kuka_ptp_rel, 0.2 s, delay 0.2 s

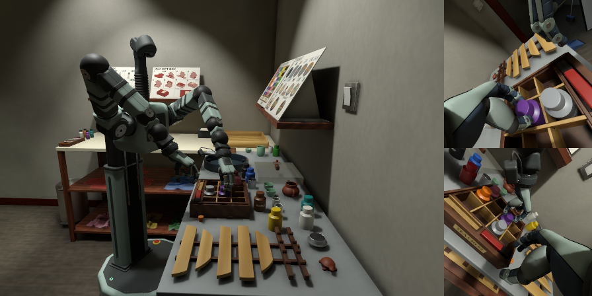R joints 159 31 4 131 11 8 -38, 456 -237 928, 2 -3 -100, 95 31 1, 47, tips 13 9 105, 20 69 106, 5 69 106, -8 34 55. L joints 121 -16 33 74 8 -10 -21, 566 -134 882, -1 -4 -100, -75 66 -2, 25, tips 13 -20 104, 20 -58 105, 5 -56 105, -8 -36 47. Torso joints 669. Base. Camera 967 -995 1282, -42 87 -25, 90 44 1

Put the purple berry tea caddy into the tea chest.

L: PTP_REL {A1 -0.21, A2 -0.02, A3 -0.09, A4 -0.14, A5 -0.05, A6 0.05, A7 -0.07}
L: GRIP(23.8)
L: SET_thumb({thumb_x -0.9, thumb_y 11.1, thumb_z 2.5})
L: SET_index({index_x 1.2, index_y -6.9, index_z 1.6})
L: SET_middle({middle_x 0.0, middle_y -3.5, middle_z 1.4})
